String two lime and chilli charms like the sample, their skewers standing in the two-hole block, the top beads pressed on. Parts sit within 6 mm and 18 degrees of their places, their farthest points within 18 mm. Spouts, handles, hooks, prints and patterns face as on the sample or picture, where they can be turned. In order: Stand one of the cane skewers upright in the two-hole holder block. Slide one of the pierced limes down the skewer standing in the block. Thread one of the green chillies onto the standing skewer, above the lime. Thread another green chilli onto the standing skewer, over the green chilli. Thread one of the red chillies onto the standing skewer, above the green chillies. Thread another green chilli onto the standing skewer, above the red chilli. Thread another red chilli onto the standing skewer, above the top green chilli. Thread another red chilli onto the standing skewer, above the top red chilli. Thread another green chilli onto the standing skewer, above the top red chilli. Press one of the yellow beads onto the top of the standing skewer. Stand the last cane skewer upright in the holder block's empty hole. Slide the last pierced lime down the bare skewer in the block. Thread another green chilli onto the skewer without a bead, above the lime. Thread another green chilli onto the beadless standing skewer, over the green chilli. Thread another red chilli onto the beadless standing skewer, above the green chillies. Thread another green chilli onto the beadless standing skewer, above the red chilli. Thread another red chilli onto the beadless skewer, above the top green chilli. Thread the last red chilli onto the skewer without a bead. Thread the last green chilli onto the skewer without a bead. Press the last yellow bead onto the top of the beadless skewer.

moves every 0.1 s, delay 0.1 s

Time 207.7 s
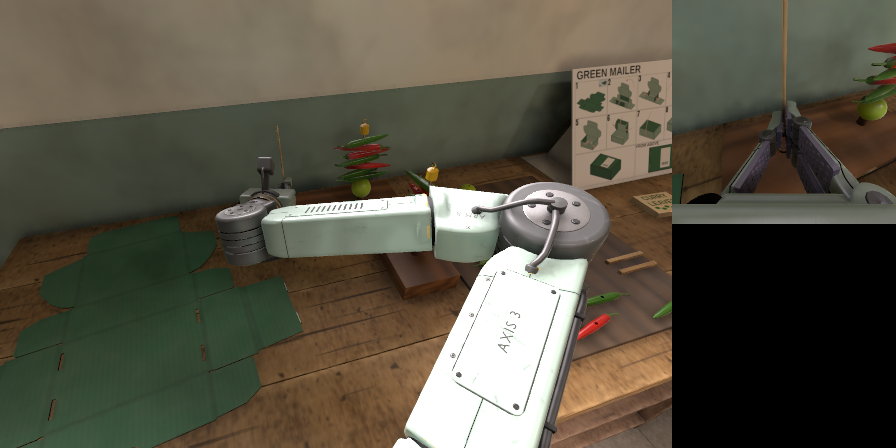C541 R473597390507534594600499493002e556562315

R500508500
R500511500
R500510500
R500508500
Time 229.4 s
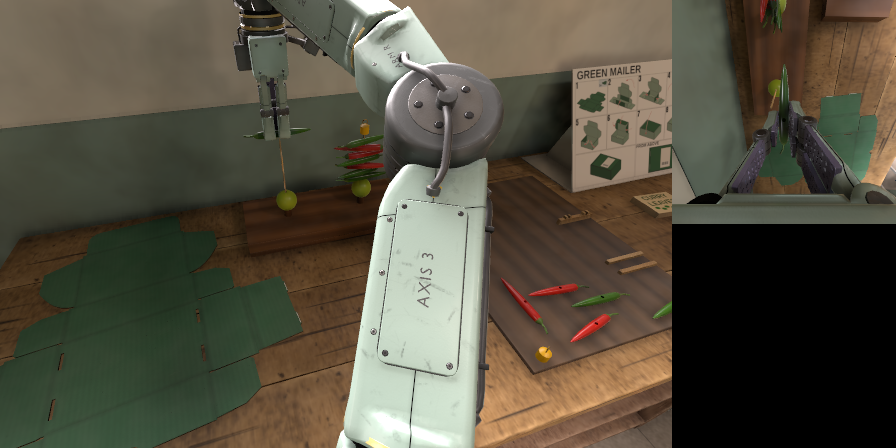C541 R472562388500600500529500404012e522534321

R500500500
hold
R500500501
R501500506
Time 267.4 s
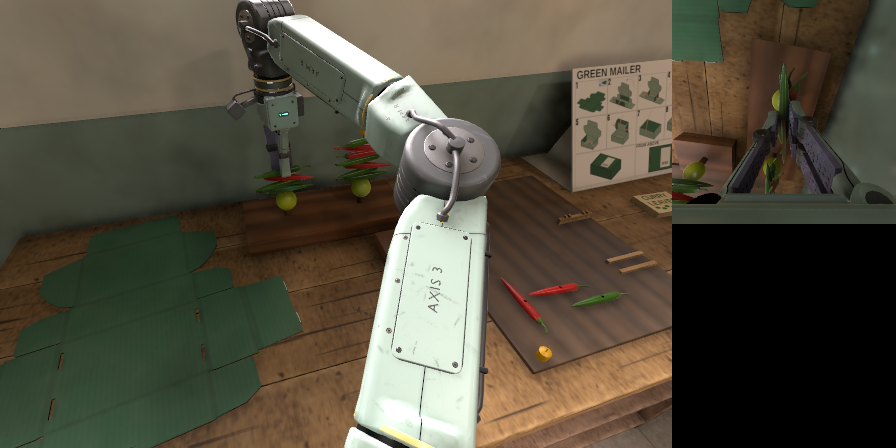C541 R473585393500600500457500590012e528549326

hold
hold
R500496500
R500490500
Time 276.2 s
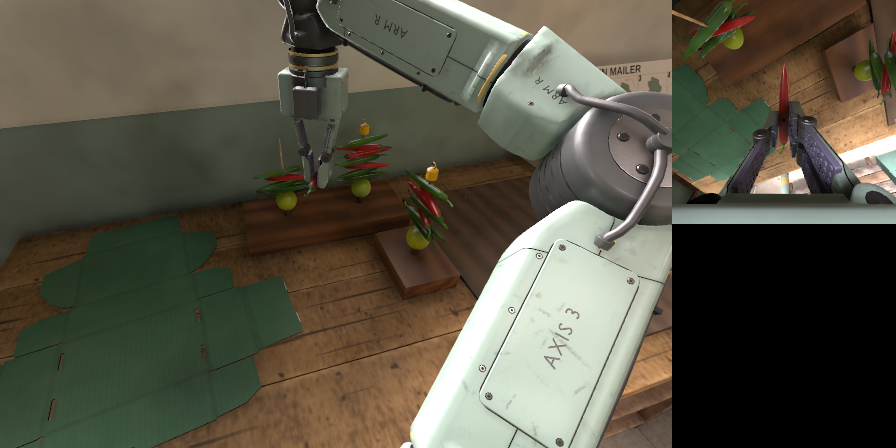C541 R491568363499600495596500472012e553535304

R479487528501533500500e471495517
R479487528501532500500
R478488529501532500500
R478491529501533499500
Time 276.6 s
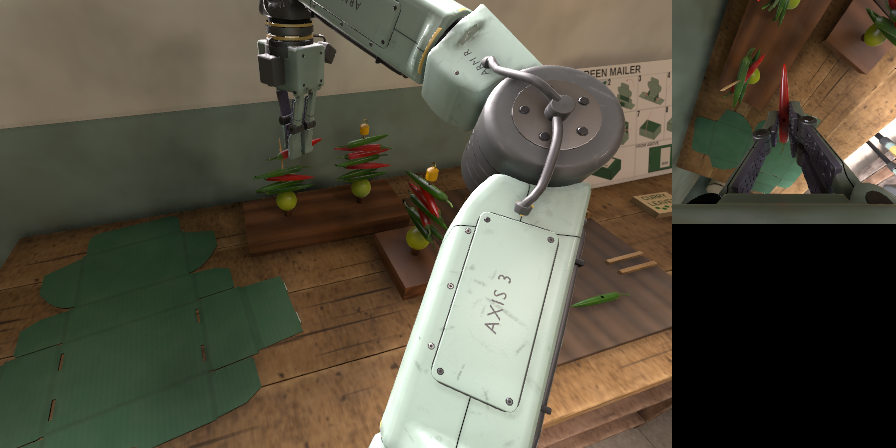C541 R481562376497600496571500429012e540533312

R481495527502531498500e467501514
R484500523503526496500e472507514
R488506518503516497500
R492509512
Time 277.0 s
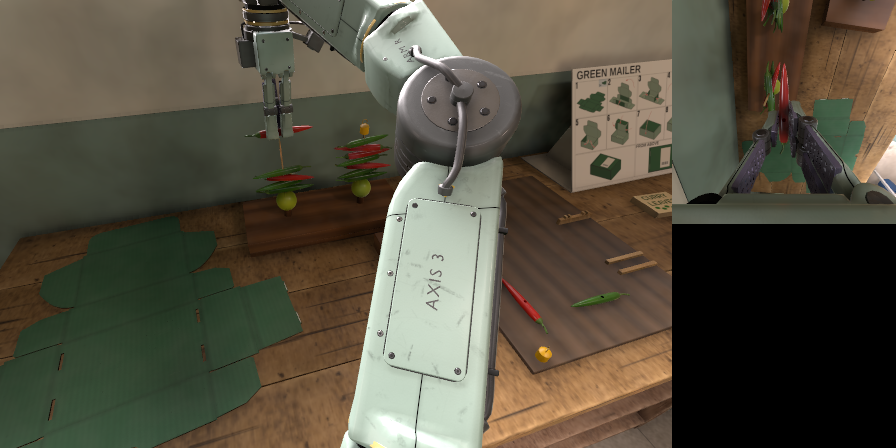C541 R473561386499600499536499407012e525533319

R497506506
R499502501500500500500
R500500500
hold
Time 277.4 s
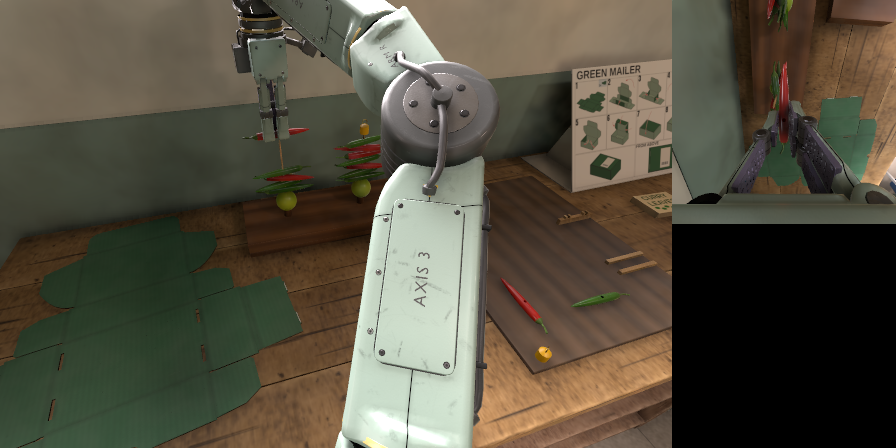C541 R472563389500600500533500406012e521534320

R500500501
R501500505
R501501509
R501503509
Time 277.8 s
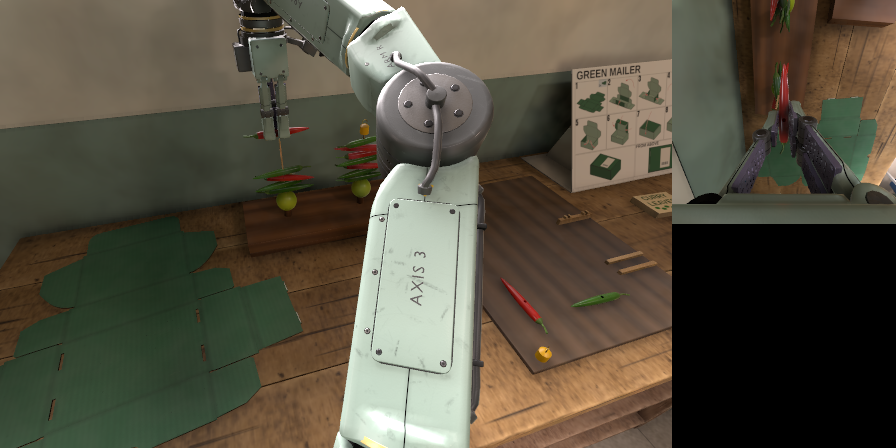C541 R472563390500600500533500406012e521534321

R501503507
R500503504
R500503501
R500505500
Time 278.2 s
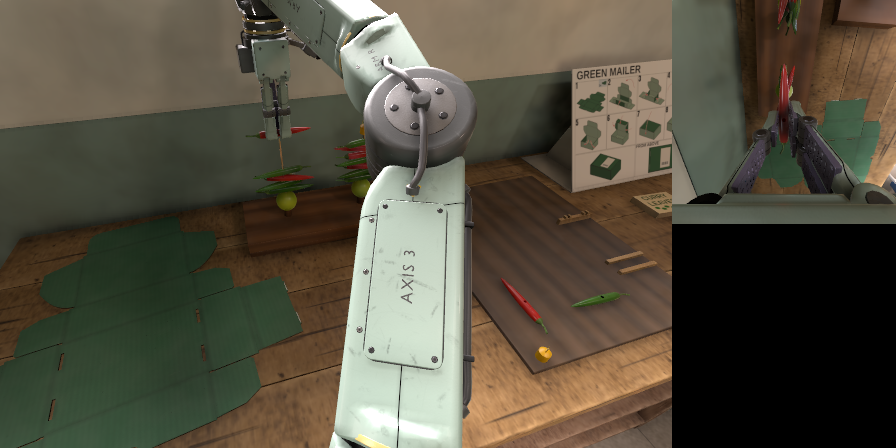C541 R472564393500600500533500406012e518536322

R500507500
R500509500
R500511500
R500515500
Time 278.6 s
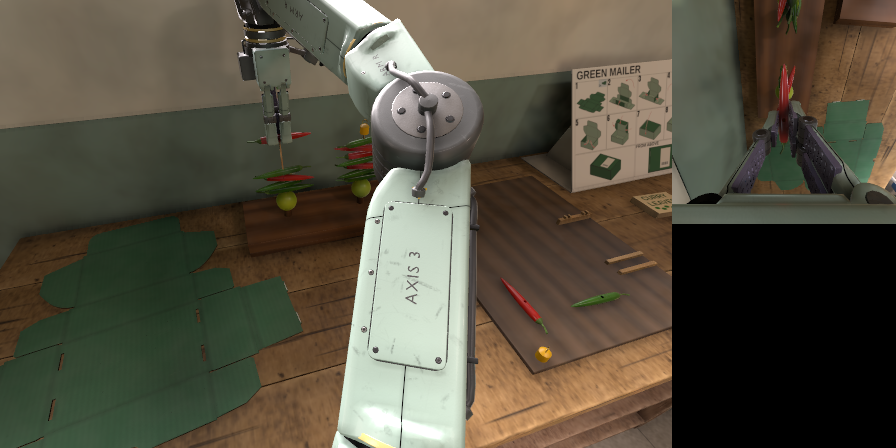C541 R472567393500600500533500406012e520536322

R500519500
R500522500
R500522500
R500520500
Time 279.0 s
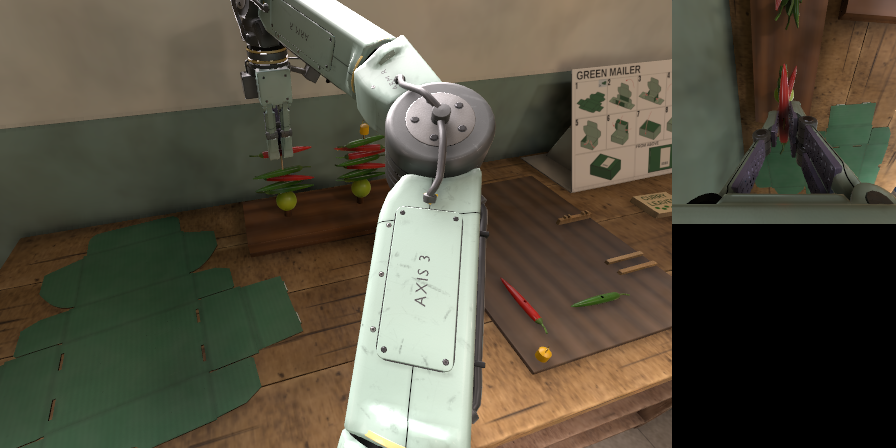C541 R472575393500600500533500406012e523539323

R501516500
R501511501
R500507501
hold
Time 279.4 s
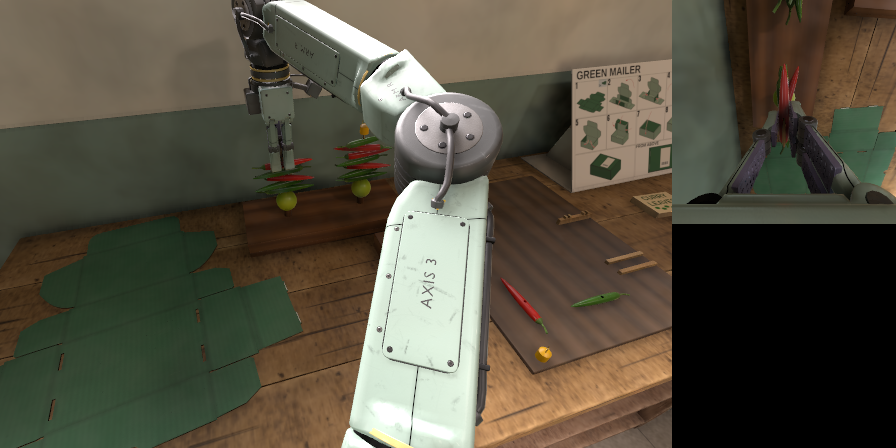C541 R472581393500600500533500406012e526542323

R500502500
hold
hold
R500501500499500500509
hold
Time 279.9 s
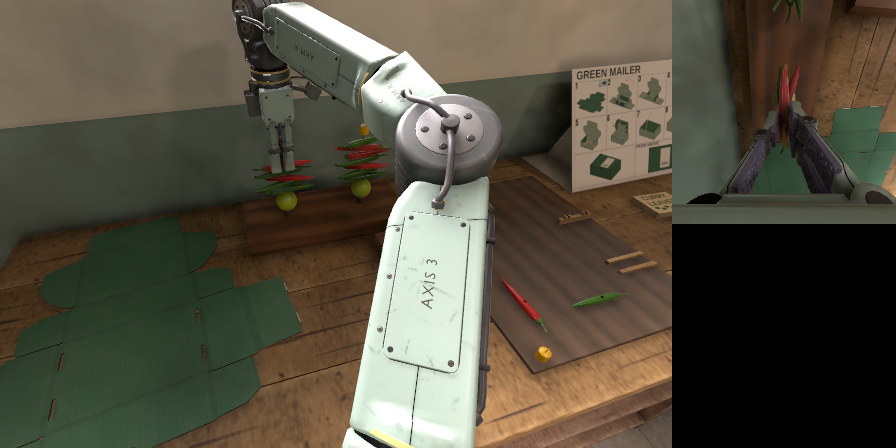C541 R472581393500600500533500406012e526542323

hold
hold
R500498500
R500493500
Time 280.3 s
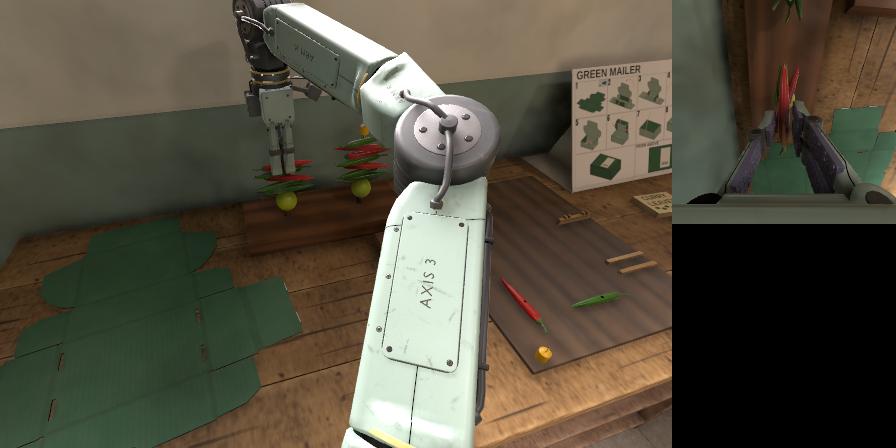C541 R472582393500600499533499406021e526542324

R502488501
R515484505
R529483506
R538489491
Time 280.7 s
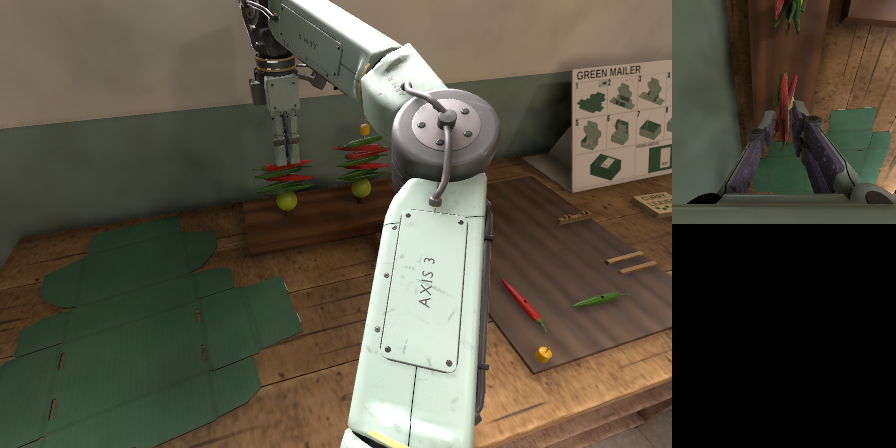C541 R477576394500600499533499406021e525541323

R540498472501500501500
R536504456
R531506448
R531506446e552508466
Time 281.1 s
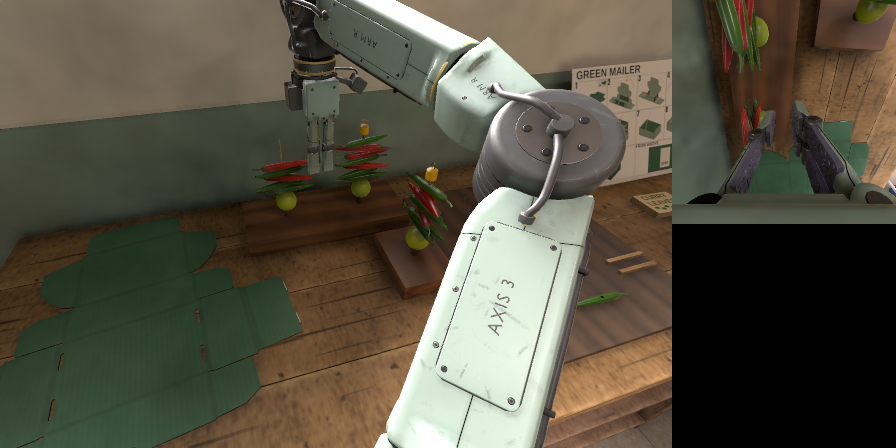C541 R493576380499600501533501406021e543537313

R534503448e548516467
R537501450e543511462
R538499451498499500500
R537499455498495500500
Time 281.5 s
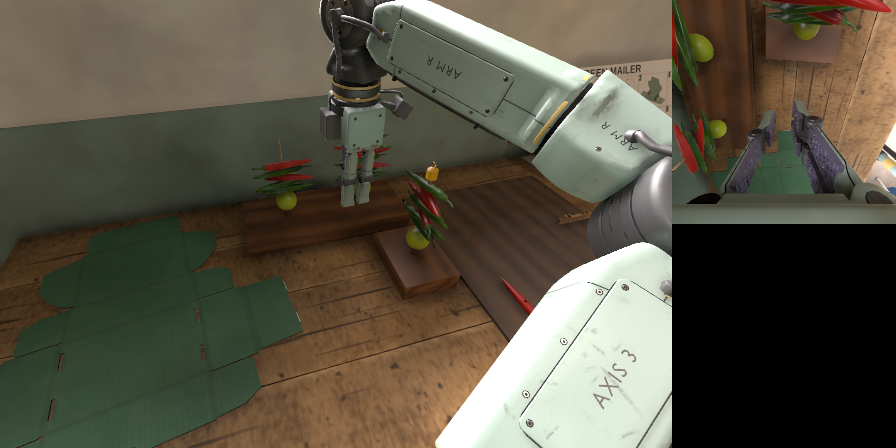C541 R508577358499600501534501406021e565541296

R535500461499490500500e526505459
R531501468499484500500e521508465
R529500472499480500500
R528502477499478500500e516514476
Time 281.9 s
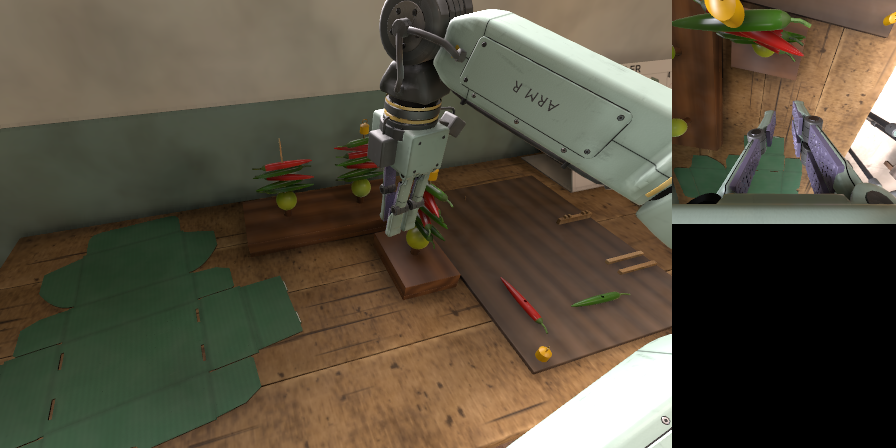C541 R522576342499600501550501413021e578543278

R528504480499477499500e512504471
R527505483499478499500e509500470
R527506485499478500500e506500473
R527507489499478500500e506503475
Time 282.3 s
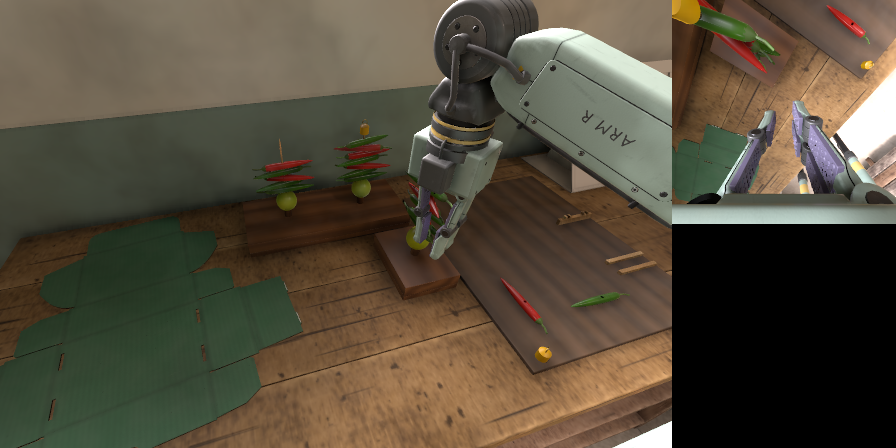C541 R535578334500600500576500435021e583547265

R527508491500478500500e504502478
R526509494500478500500e504503480
R527511497500477499500e503502482
R527512500500478499500e502502486
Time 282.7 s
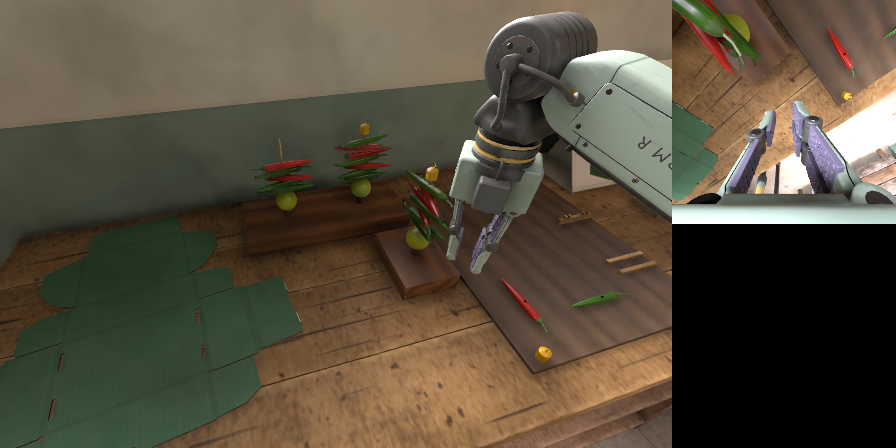C541 R546582330499600500593500463021e586548255

R527513502500478500500e503507490
R528515504500478500500e502505491
R530517506500478500500e503507493
R531519506500478499500e504509494
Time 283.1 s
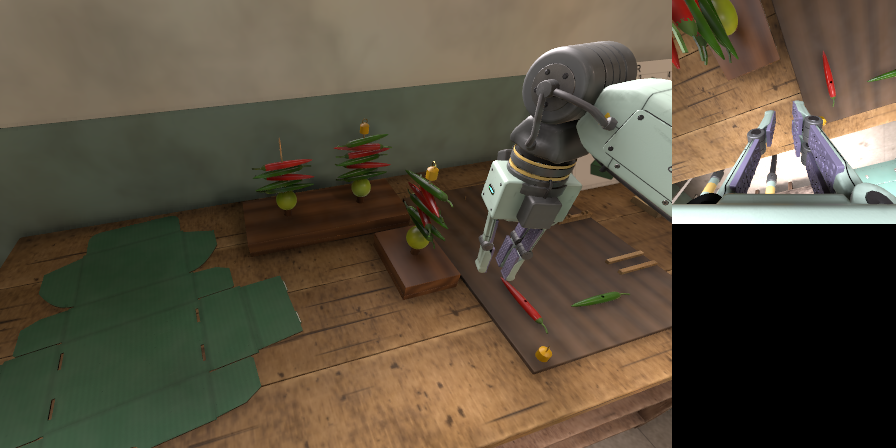C541 R559588331500600499600500497021e587550250

R530521506501479499500e502505493
R530524506501482500500e502507494
R529525506501487500500
R528528506501493500500
